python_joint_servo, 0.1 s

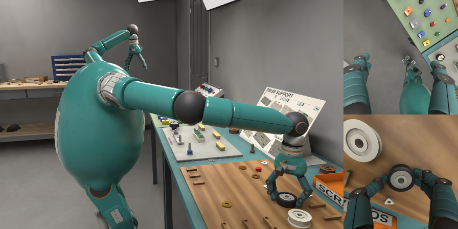R joints 54 81 -56 58 -84 78 51, 443 -614 17, -1 1 -100, -46 89 1, 52, tips 0 -35 146, 12 34 147, -12 34 147. L joints 103 124 -68 101 -68 114 -44, 249 542 348, 5 2 -100, 65 -76 2, 126, tips 0 75 145, 12 -74 147, -12 -74 147. Torso joints 483. Base. Camera -123 -1192 469, 32 92 -24, 94 -34 -2
right.servo_j([0.947, 1.418, -0.985, 1.018, -1.463, 1.370, 0.895])
right.gripper.move(0.052)
right.move_thumb(0.000, -0.035, 0.146)
right.move_index(0.012, 0.034, 0.147)
right.move_middle(-0.012, 0.034, 0.147)
left.servo_j([1.795, 2.163, -1.182, 1.768, -1.191, 1.983, -0.769])
left.gripper.move(0.126)
left.move_thumb(0.000, 0.075, 0.145)
left.move_index(0.012, -0.074, 0.147)
left.move_middle(-0.012, -0.074, 0.147)
torso.move(0.483)
base.move(0.000, 0.000, 0.000)

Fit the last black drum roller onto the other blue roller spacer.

right.servo_j([0.947, 1.417, -0.985, 1.016, -1.460, 1.371, 0.893])
right.gripper.move(0.034)
right.move_thumb(0.000, -0.006, 0.136)
right.move_index(0.012, 0.012, 0.141)
right.move_middle(-0.012, 0.013, 0.141)
